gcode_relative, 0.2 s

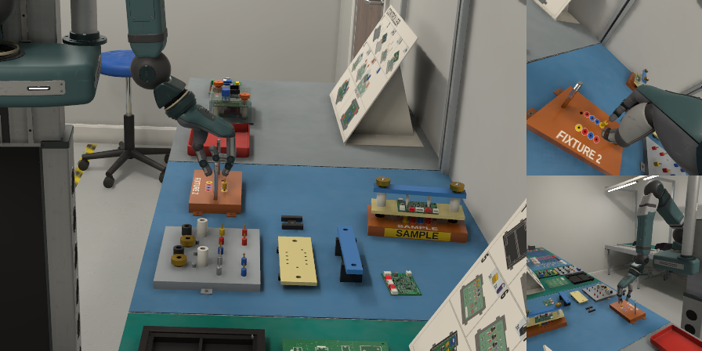R 125 436 64, 1 7 -100, 18 98 7, 8, tips 15 31 124, 15 63 126, 7 43 73. Base. Camera 1737 320 679, -93 12 -36, 11 99 4

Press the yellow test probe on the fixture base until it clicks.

G91 G1 X0.1 Y-0.5 Z-1.0 A-0.2 B0.0 C0.0 S7.5
